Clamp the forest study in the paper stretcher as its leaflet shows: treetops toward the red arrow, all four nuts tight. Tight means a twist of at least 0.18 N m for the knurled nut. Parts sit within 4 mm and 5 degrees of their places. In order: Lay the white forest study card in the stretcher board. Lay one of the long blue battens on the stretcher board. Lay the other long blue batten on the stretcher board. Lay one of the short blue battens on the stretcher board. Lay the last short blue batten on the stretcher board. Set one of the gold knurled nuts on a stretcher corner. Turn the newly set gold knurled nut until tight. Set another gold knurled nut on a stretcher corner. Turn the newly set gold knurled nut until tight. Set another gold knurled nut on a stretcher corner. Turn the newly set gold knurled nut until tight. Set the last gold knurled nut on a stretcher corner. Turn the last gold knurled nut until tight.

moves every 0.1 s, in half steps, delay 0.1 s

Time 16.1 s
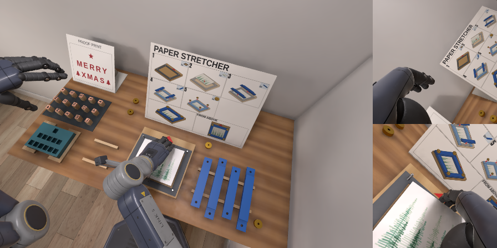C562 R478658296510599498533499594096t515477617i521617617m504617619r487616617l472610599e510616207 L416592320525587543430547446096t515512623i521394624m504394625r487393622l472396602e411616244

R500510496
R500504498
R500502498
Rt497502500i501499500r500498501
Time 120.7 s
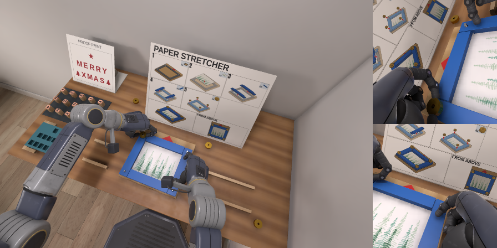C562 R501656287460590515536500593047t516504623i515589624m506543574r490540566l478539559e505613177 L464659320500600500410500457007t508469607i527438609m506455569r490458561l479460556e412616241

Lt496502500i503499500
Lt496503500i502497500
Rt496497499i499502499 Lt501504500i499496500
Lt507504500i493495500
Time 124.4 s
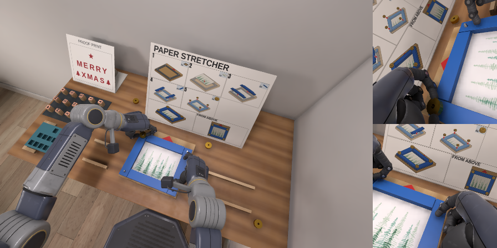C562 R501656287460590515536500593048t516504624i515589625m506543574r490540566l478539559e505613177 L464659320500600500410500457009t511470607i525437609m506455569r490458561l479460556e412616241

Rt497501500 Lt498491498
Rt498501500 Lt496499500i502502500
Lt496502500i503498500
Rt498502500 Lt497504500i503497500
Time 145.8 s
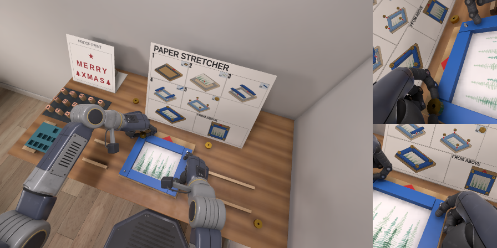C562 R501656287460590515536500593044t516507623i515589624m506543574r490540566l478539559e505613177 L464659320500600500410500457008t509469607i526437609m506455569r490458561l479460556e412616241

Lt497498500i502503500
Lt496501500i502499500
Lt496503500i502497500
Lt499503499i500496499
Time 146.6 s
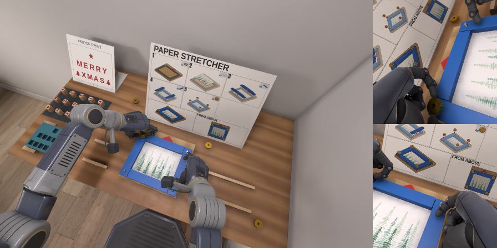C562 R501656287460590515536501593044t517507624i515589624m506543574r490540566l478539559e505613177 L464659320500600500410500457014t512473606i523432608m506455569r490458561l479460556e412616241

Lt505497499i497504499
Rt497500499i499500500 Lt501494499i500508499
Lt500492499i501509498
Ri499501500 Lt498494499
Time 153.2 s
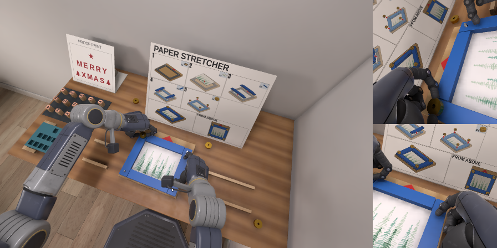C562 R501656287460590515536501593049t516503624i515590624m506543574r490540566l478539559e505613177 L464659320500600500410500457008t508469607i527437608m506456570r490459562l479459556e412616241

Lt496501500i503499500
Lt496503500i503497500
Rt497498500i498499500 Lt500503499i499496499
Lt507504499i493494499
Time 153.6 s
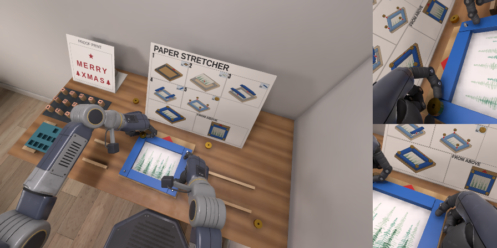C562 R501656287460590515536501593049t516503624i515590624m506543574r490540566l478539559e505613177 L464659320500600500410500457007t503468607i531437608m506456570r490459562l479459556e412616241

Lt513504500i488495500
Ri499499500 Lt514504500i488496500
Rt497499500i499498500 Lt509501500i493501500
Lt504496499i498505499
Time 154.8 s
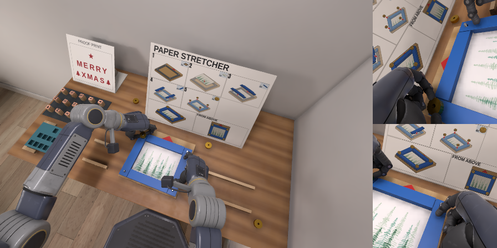C562 R501656287460590515536500593049t516503623i515590624m506543574r490540566l478539559e505613177 L464659320500600500410500457010t515471607i520435608m506456570r490459562l479459556e412616241

Lt497491497i504509497
Lt498491497
Rt497501501i499496501 Lt496497500i502503500
Rt498501501 Lt496500500i502500500
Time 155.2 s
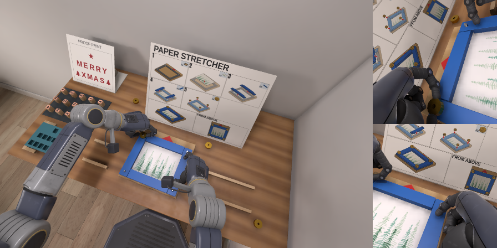C562 R501656287460590515536501593049t517503623i515590624m506543574r490540566l478539559e505613177 L464659320500600500410500457006t508468606i529438608m506456570r490459562l479459556e412616241

Lt496502500i503497500
Rt497501500 Lt498503500i501496500
Ri499496500 Lt504504500i496495500
Lt511504500i490494500
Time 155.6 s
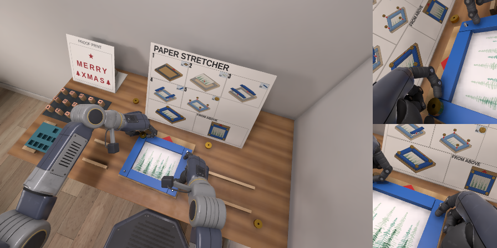C562 R501656287460590515536500593049t517503624i515590624m506543574r490540566l478539559e505613177 L464659320500600500410500457008t503469607i531436608m506456570r490459562l479459556e412616241

Rt497502500 Lt514504500i487496500
Lt511502500i490499500
Lt506498499i496504499
Lt502494498i500508498
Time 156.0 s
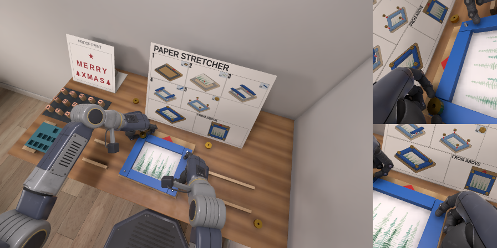C562 R501656287460590515536500593049t516503624i515590624m506543574r490540566l478539559e505613177 L464659320500600500410500457015t517474607i518431608m506456570r490459562l479459556e412616241

Lt500492498i501509498
Rt498503500 Lt498493498i501507498
hold
Lt497493498i503506498
Ri499495500 Lt496493498i504507498
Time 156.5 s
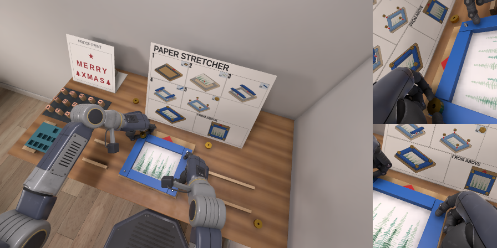C562 R501656287460590515536500593049t516503624i515590624m506543574r490540566l478539559e505613177 L464659320500600500410500457011t518471606i518435608m506456570r490459562l479459556e412616241

Lt495493498i505507498
Lt495492498i504508497
Lt495491498i503509497
Rt498503500 Lt496490498i502509497
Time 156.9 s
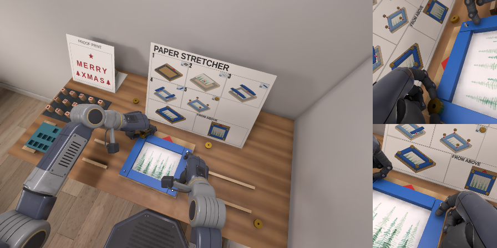C562 R501656287460590515536501593049t516503624i515590624m506543574r490540566l478539559e505613177 L464659320500600500410500456010t512470607i524436608m506456570r490459562l479459556e412616241

hold
Rt498504500i499494500 Lt496498499i503502499
Lt495502499i503498499
Lt497503499
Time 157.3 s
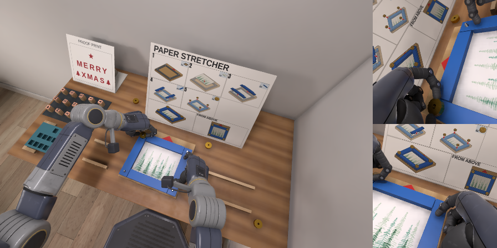C562 R501656287460590515536500593049t517503624i515590624m506543574r490540566l478539559e505613177 L464659320500600500410500456005t506467607i529438608m506456570r490459562l479459556e412616241

Lt502504500i499495500
Lt509504500i493494500
Lt513504500i487495500
Rt498505500 Lt512503500i488497500
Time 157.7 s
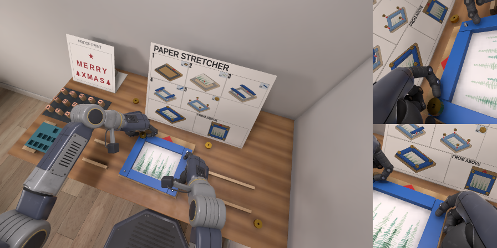C562 R501656287460590515536500593048t517503624i515590624m506543574r490540566l478539559e505613177 L464659320500600500410500457012t507471606i529433608m506456570r490459562l479459556e412616241

Ri499494501 Lt507500500i493502500
Lt503496499i498506499
Rt498506500 Lt501492498i501509498
Lt499493498i501508498
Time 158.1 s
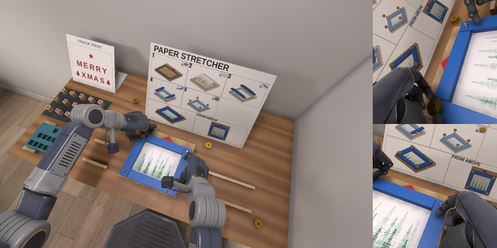C562 R501656287460590515536500593047t517504624i515589624m506543574r490540566l478539559e505613177 L464659320500600500410500457013t518473606i517433607m506456570r490459562l479459556e412616241

Rt498506500
Lt498494498i502507498
Rt498506500 Lt497493498i504507498
Rt499506500 Lt496493498i505507498
Lt495492498i505508497
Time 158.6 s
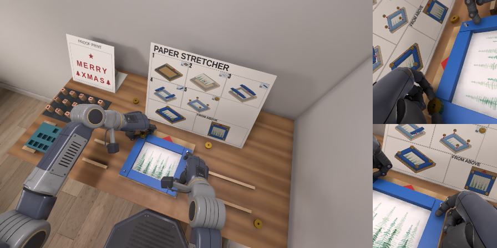C562 R501656287460590516536500593046t517505623i515589624m506543574r490540566l478539559e505613177 L464659320500600500410500456010t516471607i520435608m506456570r490459562l479459556e412616241

Lt495491498i504508497
Ri499495500 Lt495490498i502509497
Rt498505501 Li501509497
Lt495497499i502503499
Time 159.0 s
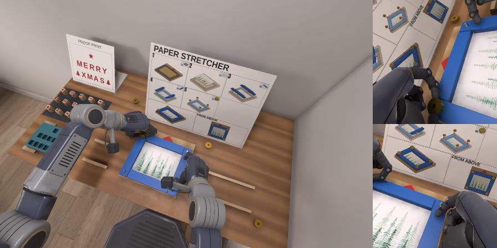C562 R501656287460590516536500593044t517507623i515589624m506543574r490540566l478539559e505613177 L464659320500600500410500456007t509469607i528438608m506456570r490459562l479459556e412616241

Lt495500499i503499500
L500502500500502500500t495502499i502497500
Rt498504500 Lt499503500i500496500
Lt506504500i495495500
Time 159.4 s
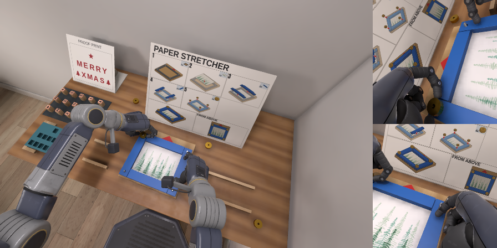C562 R501656287460590515536501593044t517508624i515589624m506543574r490540566l478539559e505613177 L464660320500600500410500457008t503469606i531437608m506456570r490459562l479459556e413616241

Lt512504500i489495500
Rt498503500 L500498498t514504500i487496500
Rt498503499i500496500 Lt510501499i492499499
Rt498502499 Lt505497499i497504499
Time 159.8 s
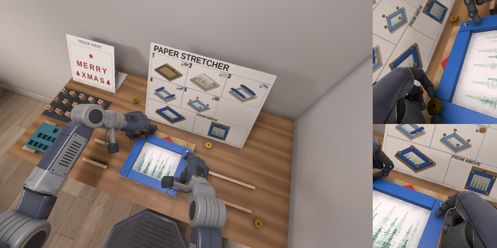C562 R501656287460590515536500593044t517507624i515589624m506543574r490540566l478539559e505613177 L464659320500600500410500457016t516474607i519431608m506456570r490459562l479459556e413616241

Lt501493498i500508498
Lt500492498i501509498
Lt498493499
Ri499497500
Rt497503500 L500500500t496493498i503506498
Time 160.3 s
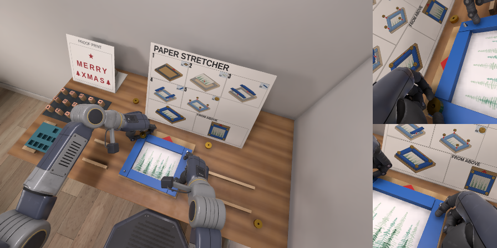C562 R501656287460590516536500593044t517507623i515589624m506543574r490540566l478539559e505613177 L464659320500600500410500457011t519471607i518435607m506456570r490459562l479459556e412616241

Lt495493498i504507498
Lt494492498i505508498
Lt494491497i504508497
Lt495491497i503509497
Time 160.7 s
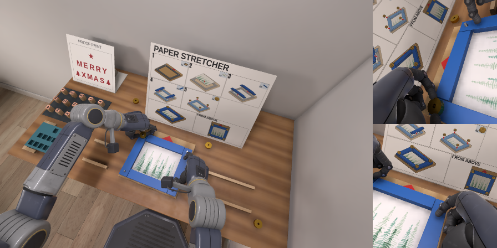C562 R501656287460590515536500593044t517507623i515589624m506543574r490540566l478539559e505613177 L464659320500600500410500457010t513470607i523436608m506456570r490459562l479459556e413616241

Rt497504501 Lt497490497i502509497
hold
Ri499497501 Lt496499500i503501500
Lt494501499i503498500
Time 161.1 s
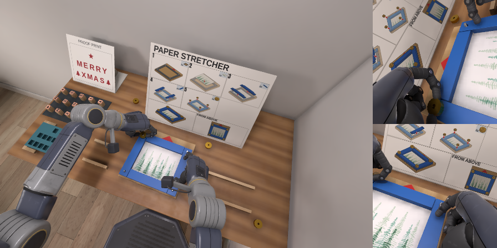C562 R501656287460590515536501593044t517508624i515589624m506543574r490540566l478539559e505613177 L464659320500600500410500457006t507468607i529439608m506456570r490459562l479459556e413616241

Rt497503500 Lt496503500i502497500
Lt503504500i498495500
Rt497502500 Lt510504500i491494500
Ri500497500 Lt514504500i487495500
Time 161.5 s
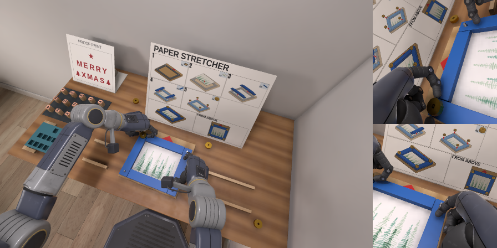C562 R501656287460590515536500593043t517508624i515589624m506543574r490540566l478539559e505613177 L464660320500600500410500457011t505471607i530434608m506456570r490459562l479459556e413616241

Lt512502499i489498499
Rt497501499 Lt507499499i495502499
Lt502495499i499507499
Lt500492499i501509499
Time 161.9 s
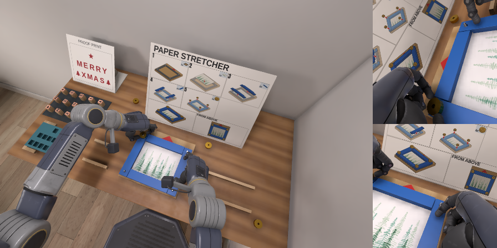C562 R501656287460590515536500593044t517507623i515589624m506543574r490540566l478539559e505613177 L464660320500600500410500457014t519473606i517432607m506456570r490459562l479459556e413616241

Lt499493499
Lt498494498i501506498
Ri499498500 Lt497493498i502506497
Rt497502501 Lt496493497i504507497
Lt495492498i505507498
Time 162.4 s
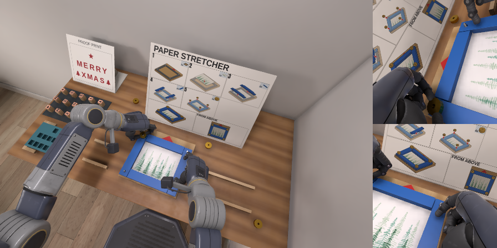C562 R501656287460590516536500593044t517507623i515589624m506543574r490540566l478539559e505613177 L464659320500600500410500457011t517471607i518435608m506456570r490459562l479459556e413616241

Lt494492497i505508497
Ri500498501 Lt495491498i504509497
Lt496490498
Rt497501500 Li501508497
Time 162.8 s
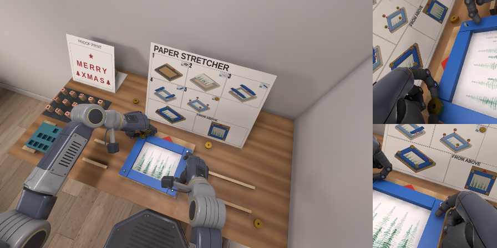C562 R501656287460590515536501593043t517508624i515589624m506543574r490540566l478539559e505613177 L464659320500600500410500457008t510469607i527437608m506456570r490459562l479459556e413616241

Lt496498499i503502499
Rt497500500 Lt494501499i503499500
Lt495502499i503497500
Ri499499500 Lt500503500i499496500
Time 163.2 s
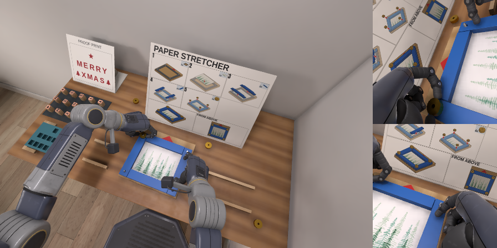C562 R501656287460590515536500593043t517508624i515589625m506543574r490540566l478539559e505613177 L464659320500600500410500457007t504469606i531438608m506456570r490459562l479459556e412616241

Rt497500500 Lt508504500i494494500
Rt497499500 Lt513504500i488495500
Lt514503500i488496500
Lt508500500i492501500
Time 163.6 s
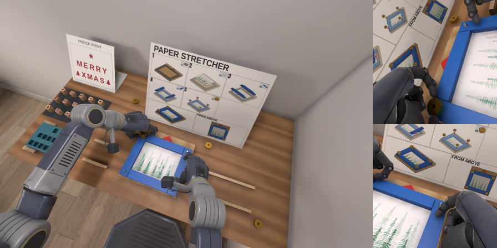C562 R501656287460590515536500593044t517507624i515589624m506543574r490540566l478539559e505613177 L464660320500600500410500457015t513473606i522431608m506456570r490459562l479459556e413616241

Rt497499499 Lt504496499i498505499
Lt501493498i501509498
Rt497498499i499500499 Lt499492498i501508498
hold
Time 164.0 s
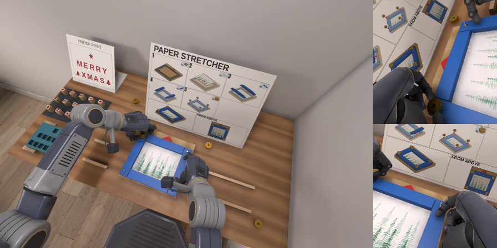C562 R501656287460590516536500593044t517507623i515588624m506543574r490540566l478539559e505613177 L464660320500600500410500457011t519472606i518435607m506456570r490459562l479459556e413616241

Rt496499500i499500500 Lt497493498i501506498
Lt496493498i503507498
Lt495493498i504507498
Rt497498500 Lt495492497i505508497
Rt496498500 Lt495491497i504508497
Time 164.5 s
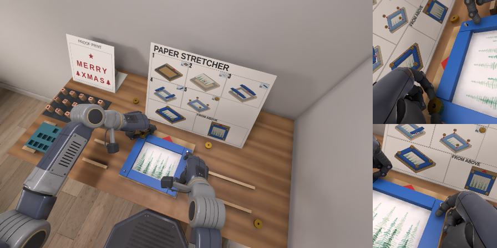C562 R501656287460590515536500593044t516507623i515589624m506543574r490540566l478539559e505613177 L464659321500600500410500457010t514471607i521435608m506456570r490459562l479459556e412616241

Lt496491497i504509497
Rt496498501 Lt496490498i502509497
Ri500501501 Lt495497500i503503500
Lt495499500i502500500
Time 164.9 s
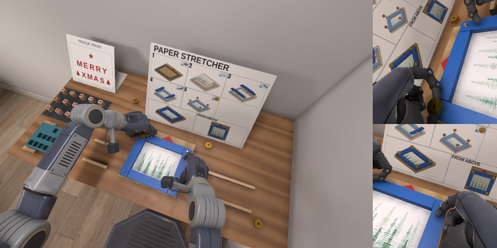C562 R501656287460590515536500593044t517507623i515589624m506543574r490540566l478539559e505613177 L464659320500600500410500457006t508468607i529439608m506456570r490459562l479459556e413616241

Ri500501500 Lt496502499i503497500
Rt496497500 Lt499503499i501497499
Lt504504499i496495499
Rt496496500 Lt511504500i490494500
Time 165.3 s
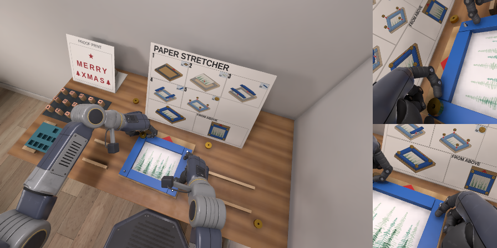C562 R501656287460590515536501593044t517507624i515589624m506543574r490540566l478539559e505613177 L464660320500600500410500457009t504470606i531436608m506456570r490459562l479459556e413616241

Ri499502500 Lt514504500i487495500
Rt496495499 Lt511502500i490499500
Lt506498499i496504499
Rt496494499 Lt502494499i500508499
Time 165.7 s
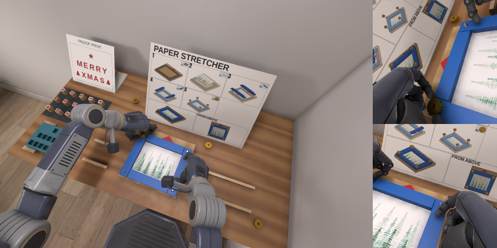C562 R501656287460590515536501593044t517507624i515589624m506543574r490540566l478539559e505613177 L464660320500600500410500457015t518474606i517431608m506456570r490459562l479459556e413616241

Lt500492498i501509498
Rt495495499 Lt498493499
hold
Rt495495500i499503500 Lt497493498i503506498
Lt496493498i504507498
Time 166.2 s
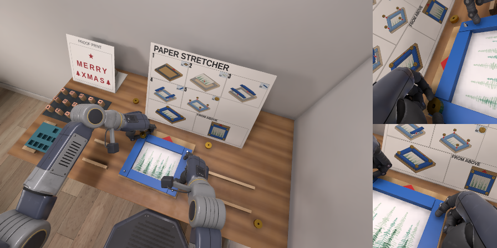C562 R501656287460590515536500593047t516505623i515589624m506543574r490540566l478539559e505613177 L464659320500600500410500457011t518471607i518435608m506456570r490459562l479459556e413616241

Lt495492498i505507498
Lt494492497i504508497
Lt495491497i504509497
Lt496490497
